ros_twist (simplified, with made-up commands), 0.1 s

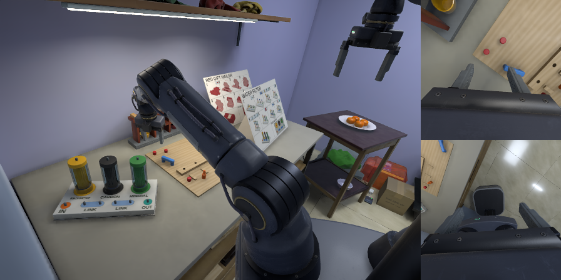R 441 -64 486, 0 0 -100, 0 -100 0, 110. L 535 604 110, 21 -2 -98, -8 -100 0, 66. Base. Camera -250 300 603, 86 6 -50, 12 -99 8

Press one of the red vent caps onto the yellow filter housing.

right_twist: {linear: {x: 0.000, y: 0.000, z: 0.000}, angular: {x: 0.00, y: 0.00, z: 0.00}}
right_gripper: {position: 0.110}
left_twist: {linear: {x: 0.141, y: -0.081, z: -0.102}, angular: {x: -0.05, y: -0.05, z: 0.57}}
left_gripper: {position: 0.066}
cmd_vel: {linear: {x: 0.000, y: 0.000}, angular: {z: 0.00}}
